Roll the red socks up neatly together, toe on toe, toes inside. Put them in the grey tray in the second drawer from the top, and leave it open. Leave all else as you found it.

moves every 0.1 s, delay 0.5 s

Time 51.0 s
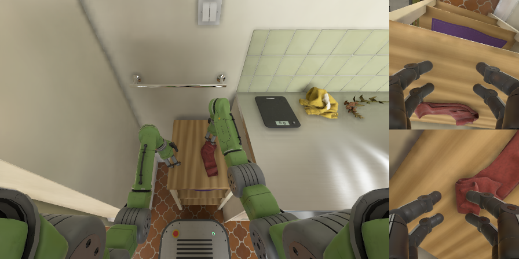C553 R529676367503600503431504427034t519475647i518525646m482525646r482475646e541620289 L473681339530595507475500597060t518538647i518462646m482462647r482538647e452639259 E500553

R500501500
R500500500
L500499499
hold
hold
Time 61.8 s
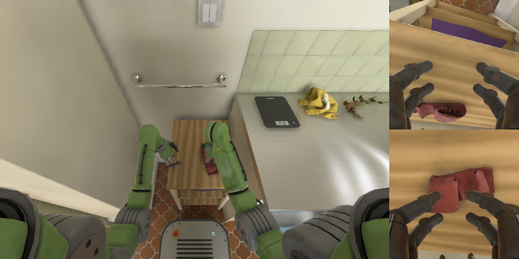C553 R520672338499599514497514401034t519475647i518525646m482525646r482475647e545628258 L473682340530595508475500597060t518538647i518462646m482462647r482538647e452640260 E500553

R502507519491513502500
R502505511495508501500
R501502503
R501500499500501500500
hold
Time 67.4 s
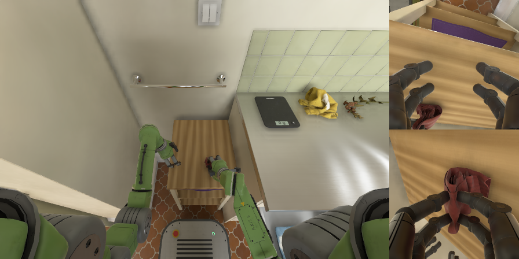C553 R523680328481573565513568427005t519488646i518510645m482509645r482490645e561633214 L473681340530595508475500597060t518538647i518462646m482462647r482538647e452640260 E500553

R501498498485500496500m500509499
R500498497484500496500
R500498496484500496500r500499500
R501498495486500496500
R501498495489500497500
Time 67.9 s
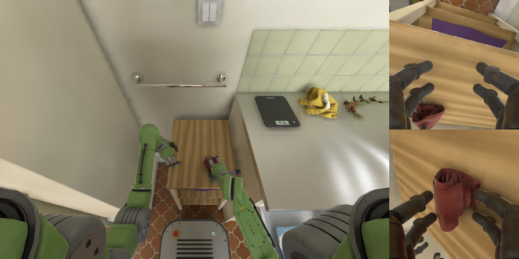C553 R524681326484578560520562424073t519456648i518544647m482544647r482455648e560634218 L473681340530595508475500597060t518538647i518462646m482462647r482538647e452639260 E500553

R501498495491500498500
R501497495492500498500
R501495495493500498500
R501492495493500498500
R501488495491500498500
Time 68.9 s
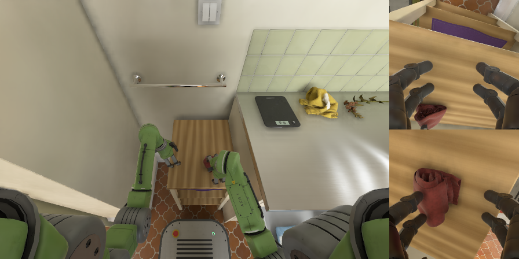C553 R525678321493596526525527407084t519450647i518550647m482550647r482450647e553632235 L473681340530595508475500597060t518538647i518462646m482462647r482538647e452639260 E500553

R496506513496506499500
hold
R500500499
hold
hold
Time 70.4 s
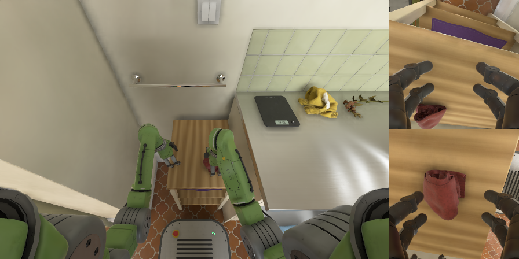C553 R523672328499599510514510402084t519450647i518550647m482550647r482450647e548629250 L473681340530595508474500597060t518538647i518462646m482462647r482538647e452639260 E500553

R488499508500497500500 L487499502501497500500 B493499484
R487499509501497500500 L485499502500496500500 B492499482
R486499510501496500500 L485499503500496501500 B492500481
R485500511500496500500 L483499504500496501500 B491500480
R483499511500496500500 L482499503500496500500 B490500479
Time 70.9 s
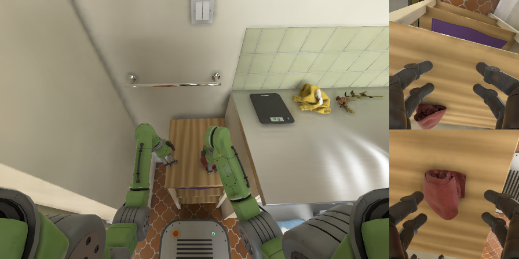C553 R519672331498599510518510402084t519450647i518550647m482550647r482450647e546628254 L468681341530595509470500596060t518538647i518462646m482462647r482538647e451639260 E500553

R482499511501495500500 L481500503500495500500 B489500478
R481499510501495501500 L481499502500495500500 B489500477
R480499511500495501500 L479499502500495500500 B489500476
R480499512500495501500 L479499503500495501500 B489500475
R479499512501495500500 L479500503500495501500 B488500475
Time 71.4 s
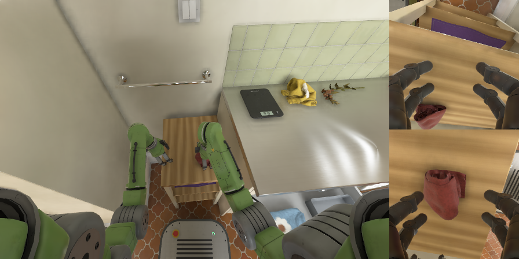C553 R511672336498600510524510403084t519450647i518550647m482550647r482450647e543627261 L460681343529595511464500593060t518538647i518462646m482462647r482538647e450639261 E500553

R479499511501495500500 L478499502500495500500 B488499474
R478499509500495500500 L478499500501495500500 B488499474
R478499509500495501500 L478499500501495501500 B488500474
R478499510501495501500 L479499500500495501500 B488500475
R478499510501495501500 L478499500500495500500 B488500474
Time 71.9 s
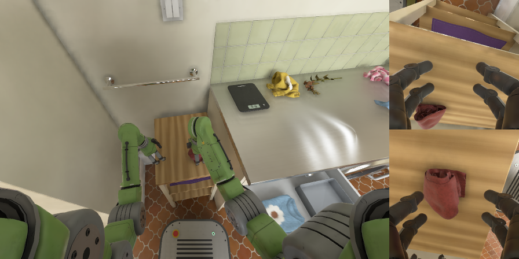C553 R501672342497600509533510406084t519450647i518550647m482550647r482450647e537626269 L449681345528595513456500590060t518538647i518462646m482462647r482538647e448638263 E500553

R478499509501495500500 L478499500500495500500 B488500474
R479499508500495500500 L479499499500495500500 B488500475
R479498507500495501500 L479499499500495501500 B489500476
R479499507501495501500 L480499498500495501500 B489500476
R480500506501495501500 L481499498500495500500 B490500477
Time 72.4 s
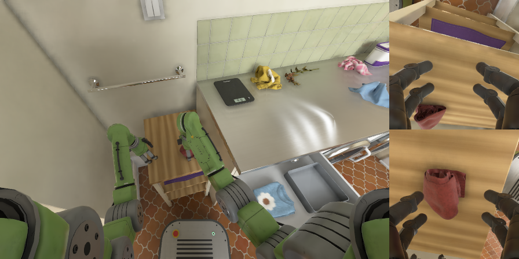C553 R490672348496599509541510409084t519450647i518550647m482550647r482450647e531623276 L438681346527595516448500586060t518538647i518462646m482462647r482538647e445638264 E500553

R481499506500495500500 L482500498500495500500 B490500478
R482498505500496500500 L483499498500496501500 B490500479
R483499505501496501500 L484499497500496501500 B491500480
R484499503501496501500 L485499497500496500500 B492499482
R485499503500497501500 L487499497500497500500 B492499483
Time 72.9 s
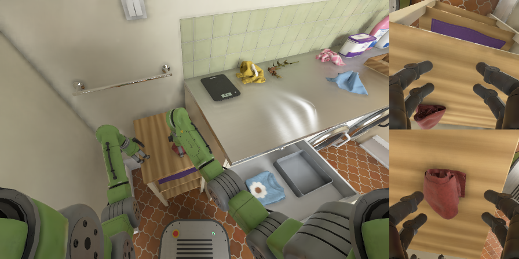C553 R478672352495599509549510413084t519450647i518550647m482550647r482450647e524620283 L427681345525595518441500581060t518538647i518462646m482462647r482538647e442637265 E500553

R486499503500497500500 L488499498500497500500 B492500484
R488499502 L489499497500497501500 B493500486
R489498502501498500500 L490499497 B495500488
R491499501500498501500 L492500498500498500500 B495500490
R494499501500498501500 L494499499500498500500 B496500491
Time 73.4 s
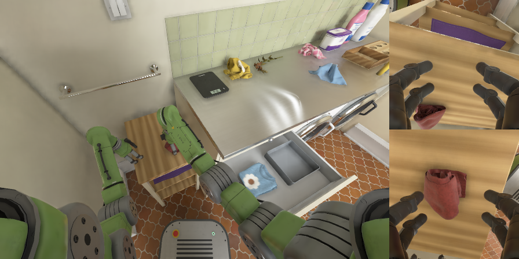C553 R469672355494599509555510417084t519450647i518550647m482550647r482450647e518616287 L418681345524595520435500576060t518538647i518462646m482462647r482538647e440637266 E500553

R495500501 L495499498 B497500493
R496499500501499500500 L497498498 B498500495
R498500499500499500500 L498499499500499500500
hold
R501498500
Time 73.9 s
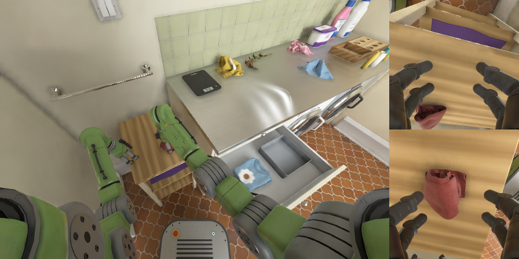C553 R463672356494599508558510419084t519450647i518550647m482550647r482450647e515614290 L413681344523595521432500573060t518538647i518462646m482462647r482538647e438636266 E500553

hold
hold
hold
R499507504500503500500t500497500i500503500m500503500r500497500
R497514509499505499500t500496500i500504500m500504500
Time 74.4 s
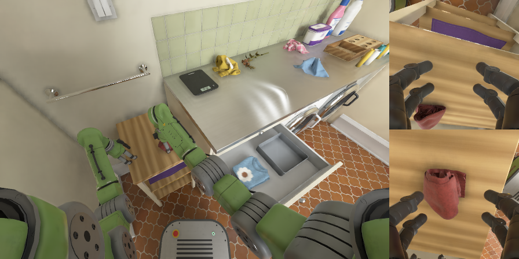C553 R461672356494599508559510420084t519450647i518550647m482550647r482450647e513613291 L411681343523595521431500572060t518538647i518462646m482462647r482538647e438636266 E500553

R497519512499507499500i500503500
R496518512499507500500
R496519511499507500500
R497518511499506500500
R499518506500504500500
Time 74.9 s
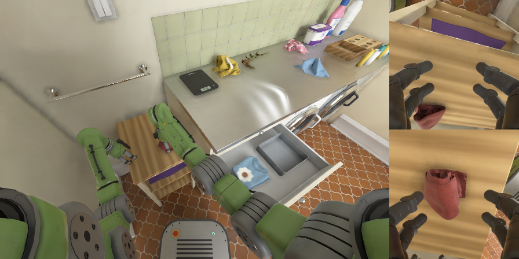C553 R461674358494600508557510419087t519449647i518551647m482551647r482448647e512612293 L411681343522595521431500572060t518538647i518462646m482462647r482538647e437636266 E500553

R500516502t499503500i500498500m500498500r500502500
R501511498t499504499i500496500m500496500r500505500
R501504498500500500500t500508499i500490500m500490500r500510500
R502501497t500503500i500497500m500497500r500503500
Ri500496500m500496500r500504500
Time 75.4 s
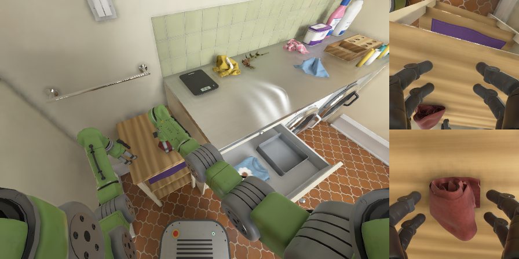C553 R459685364497600505548506412091t519446647i518553647m482554647r482447647e507606300 L412681343522595521431500572060t518538647i518462646m482462647r482538647e438636266 E500553

R502500498500500500500t500504500i500492500m500492500r500509500
R502500498499500500500t500506500i500491500m500491500r500510500
R502500497t500510499i500486499m500487499r500513499
Rt500511499i500485498m500485498r500514498
R502500497500500499500t500511499i500488498m500488498r500512498
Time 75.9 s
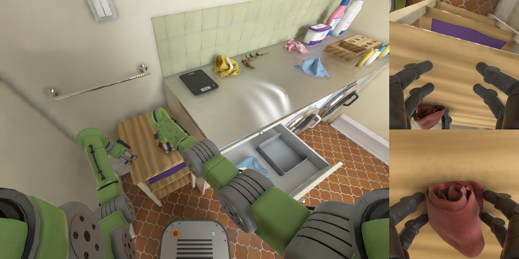C553 R459688364497600505547506412079t518452647i518547647m482547647r482454647e507606301 L411681343523595521431500572060t518538647i518462646m482462647r482538647e438636266 E500553

Rr500507499
R502499498499500500500t500502500i500499500m500499500r500500501
R502499497499500500500t500498501i500505502m500504502r500495502
Rt500496501i500508502m500507502r500492502
R502500497t500499501i500504501m500504501r500495501
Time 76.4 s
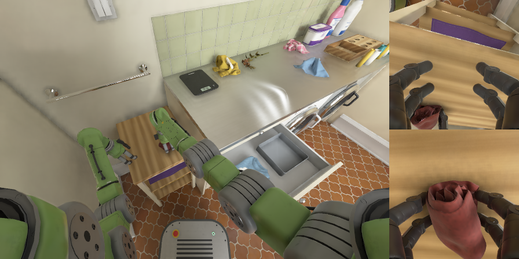C553 R459688363497600504547505412052t518464646i518531645m482532645r482470645e507605301 L411681343523595521431500572060t518538647i518462646m482462647r482538647e438636266 E500553

R502499497499500500500r500498500
Rt500503500i500498500m500498500r500502500
R502500497499500499500i500496500m500496500r500505500
Rt500506499i500491499m500491499r500510498
R502499497t500510498i500486497m500486497r500515497
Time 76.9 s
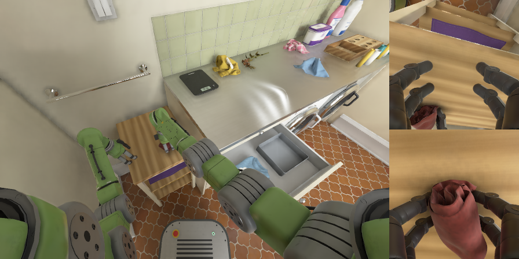C553 R460689362498600503547504412051t518466646i518533646m482532646r482468647e506605301 L411681343523595521431500572060t518538647i518462646m482462647r482538647e438636266 E500553

Rt500510498i500486497m500485497r500514497
R502499498499500500500t500509498i500488497m500488497r500511497
R502500497t500507499i500491498m500491498r500509498
Rt500506499i500493499m500493499r500507499
R502499497
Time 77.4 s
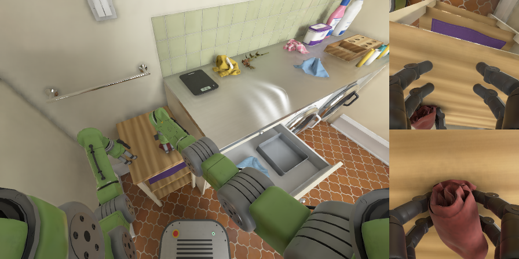C553 R460689362499600502547502412041t518470646i518527646m482528646r482473646e506604302 L411681343523595521431500572060t518538647i518462646m482462647r482538647e438636266 E500553

R502498498500500500500t500502501i500499501m500499501r500502501
R502498498t500500501i500501501m500501501r500499501
R501495499t500500501i500502502m500502502
R502491498r500499501
R503483495t500500501i500502501m500502501r500498501
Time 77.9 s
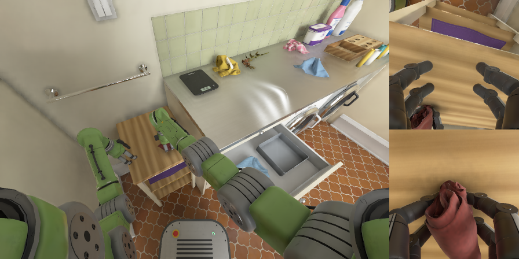C553 R460689361500600501547501412015t518482644i518513643m482513643r482487643e506604302 L412681343523595521431500572060t518538647i518462646m482462647r482538647e438636266 E500553

R505478493i500501501
R504483493r500499501
R502492496
Rm500500501
hold
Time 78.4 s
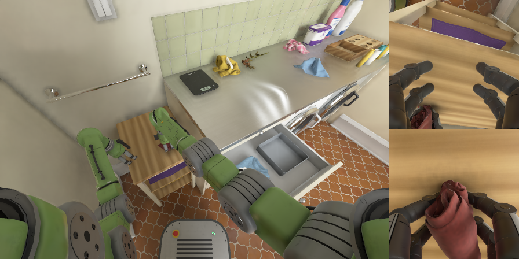C553 R461687361500600500547501412017t518482645i518515645m482515645r482485645e507606300 L412681343523595521431500572060t518538647i518462646m482462647r482538647e438636266 E500553

hold
hold
hold
hold
hold
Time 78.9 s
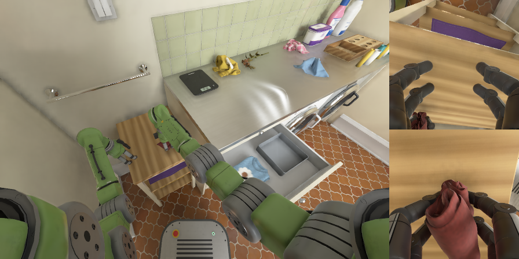C553 R461681359500600500547501412019t518482646i518516646m482516646r482484646e509607298 L411681343523595521431500572060t518538647i518462646m482462647r482538647e438636266 E500553

hold
Re499504501 Le499499501
R502499498
R507496485
R514491469
R520490456
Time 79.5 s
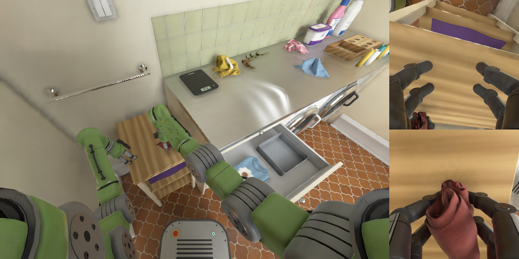C553 R461681359500600500547500412019t518482646i518516646m482516647r482484646e509607298 L411681343523595521431500572060t518538647i518462646m482462647r482538647e438636266 E500553

R523492452
R526497450499500499500e526526461
R527499450e527524461
R528500451
R529501451
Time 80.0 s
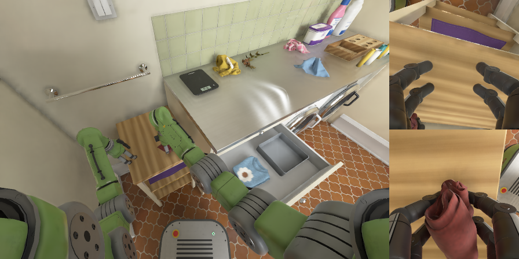C553 R466678349499600501547501412018t518482646i518516646m482516647r482484646e515617288 L412681343523595521431501572060t518538647i518462646m482462647r482538647e438636266 E500553

R533502453
R536501455
R540502460
R543502465
R548503473
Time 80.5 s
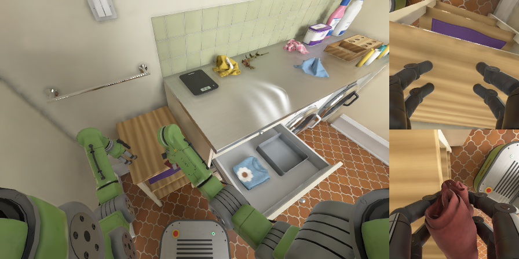C553 R479678325499600501547502412018t518482646i518516646m482516647r482484646e530629267 L411681343523595521431501572060t518538647i518462646m482462647r482538647e438636266 E500553

R552502481499499499500
R555502490
R556502498
R556502505
R555501510
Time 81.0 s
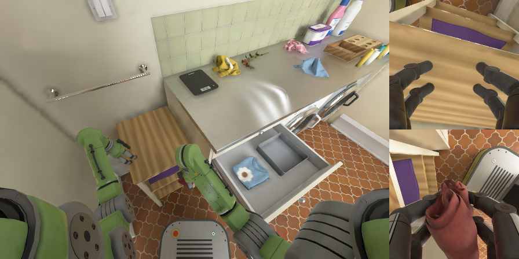C553 R502679306499600501548501412018t518482646i518516646m482516647r482484646e548632248 L411681344523595521431500572060t518538647i518462646m482462647r482538647e437636266 E500553

R554501514
R554501517
R554501519
R553501520
R553501522
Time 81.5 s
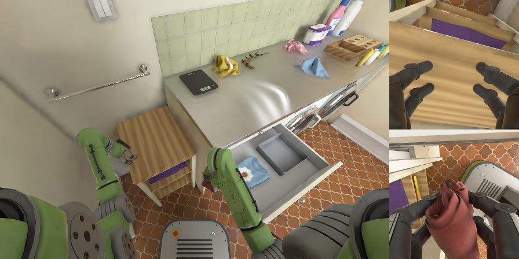C553 R527679307499600500548501412018t518482646i518516646m482516647r482484646e553630236 L411681344523595521431500572060t518538647i518462646m482462647r482538647e437636266 E500553

R552500523
R551500524
R551500524
R551500525
R551501525
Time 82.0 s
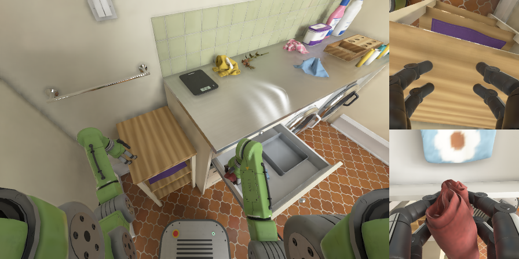C553 R553680317499600500548500412018t518482646i518516646m482516647r482484646e550629241 L411681344523595521431500572060t518538647i518462646m482462647r482538647e437636266 E500553

R551501525
R551501525e522501536 Le500499500
R550501525
R550502525
R550502525
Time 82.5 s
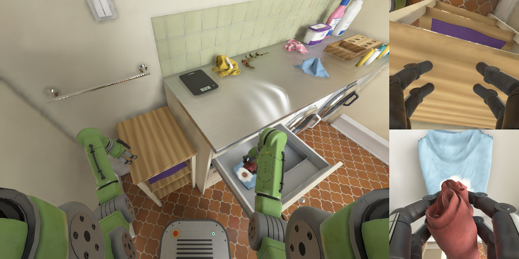C553 R578680330499600500548500412018t518482646i518516646m482516647r482484646e555628257 L411681344522595521431500572060t518538647i518462646m482462647r482538647e437636266 E500553

R550503526
R550505526
R550507525
R547513523
R543521521
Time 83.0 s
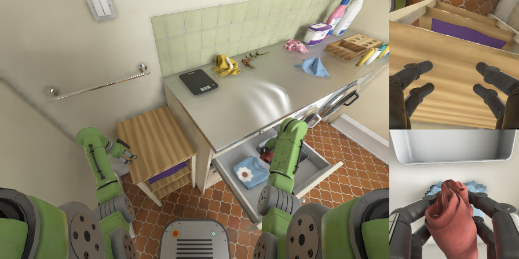C553 R603681343499600499548500412018t518482646i518516646m482516647r482484646e567625275 L411680343522595521431500572060t518538647i518462646m482462647r482538647e437635266 E500553

R531529515
R515536507
R504536501
R500529499
R500520500
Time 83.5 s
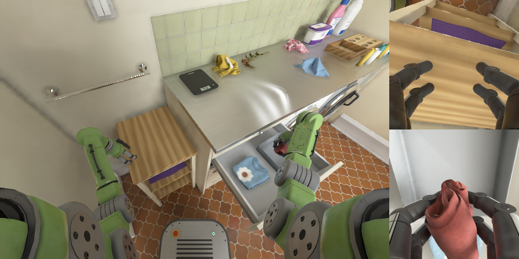C553 R626688355499600499548500413018t518482646i518516646m482516647r482484646e584616293 L411680343522595521431500572060t518538647i518462646m482462647r482538647e437635266 E500553

R499514499
R500507499
R500503499
hold
hold
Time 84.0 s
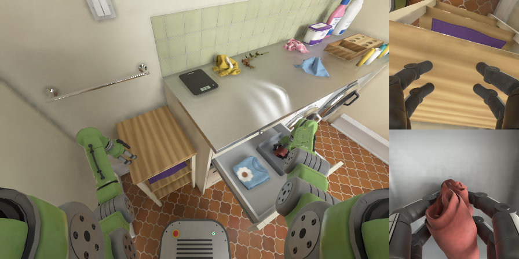C553 R630703357499600499548500412018t518482646i518516646m482516647r482484646e589613298 L411680343522595521431500572060t518538647i518462646m482462647r482538647e437635266 E500553

hold
hold
hold
R499498498
hold
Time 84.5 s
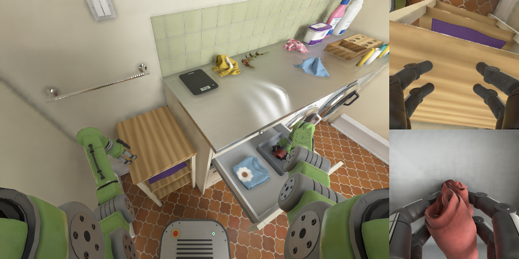C553 R631706357500600500548500412018t518482646i518516646m482516647r482484646e590613299 L411680343522595521431500572060t518538647i518462646m482462647r482538647e437635266 E500553

hold
R499499499
hold
Ri500501500m500501500
Rt500492501i500509501m500509501r500491501
Rt500476502i500525502m500525502r500475502
Rt500468500i500533500m500534500r500466500
Rt500474499i500528499m500528499r500472499
hold
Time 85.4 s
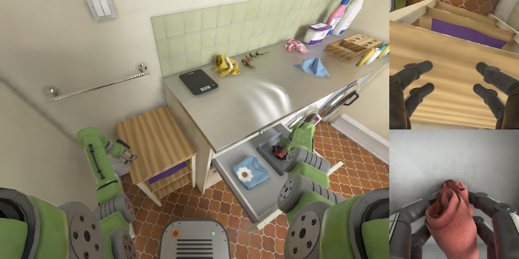C553 R630705357500600500548500412018t518482646i518516646m482516647r482484646e589613299 L411680343522595521431500572060t518538647i518462646m482462647r482538647e437635266 E500553

hold
hold
hold
hold
hold
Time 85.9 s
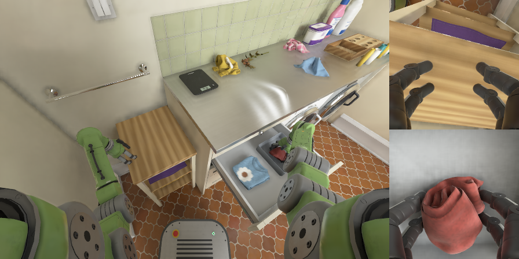C553 R630705357500600500548500412083t518450647i518549647m482549647r482451647e589613299 L411680343522595521431500572060t518538647i518462646m482462647r482538647e437635266 E500553

hold
hold
hold
R499498499
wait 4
R500498499
hold
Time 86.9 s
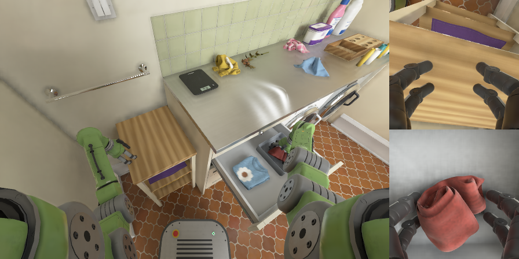C553 R630705357500600500548500412090t518447647i518553647m482552647r482448647e589613299 L411680343522595521431500572060t518538647i518462646m482462647r482538647e437635266 E500553

R499497498
hold
R499497499
R500495500
R500492499
R499489499
R499483499
R499477499
